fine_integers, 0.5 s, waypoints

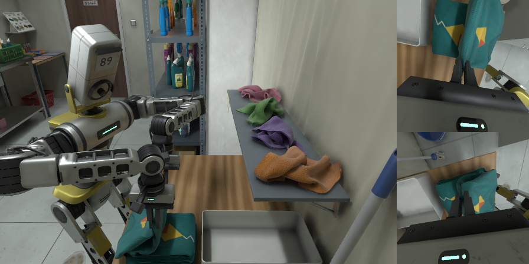R 459 -217 1005, -3 -1 -100, -90 -43 3, 7. L 394 -81 1007, 7 -24 -97, -90 -43 4, 7. Base. Camera 815 -645 1559, -41 80 -45, 89 45 -1
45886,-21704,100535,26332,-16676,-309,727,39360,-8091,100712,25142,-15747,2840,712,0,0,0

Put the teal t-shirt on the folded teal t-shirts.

51383,-19082,96729,25485,-16046,-1176,663,44922,-5412,96967,24473,-15153,1859,433,-7,0,0
